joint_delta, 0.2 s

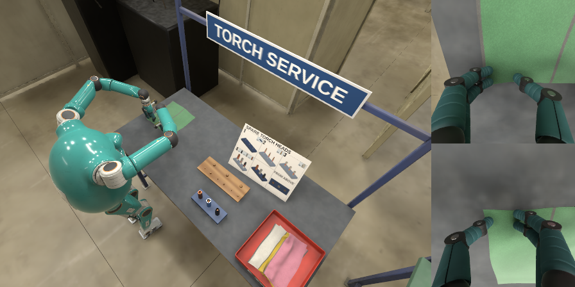R joints 91 22 -81 73 86 -80 -20, 482 32 868, 0 1 -100, 0 100 1, 34, tips 0 -26 145, 12 25 147, -12 25 147. L joints 82 59 -81 96 -92 75 -36, 480 217 868, 0 0 -100, -1 -100 0, 34, tips 0 26 145, 12 -25 146, -12 -25 146. Torso joints 482. Base. Camera 0 -933 2166, 41 41 -82, 71 -71 0

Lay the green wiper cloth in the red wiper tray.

R495516498564492498547501t500500500i500501500m500500499 L495526494558493493534501t500500500i500500500m500498501
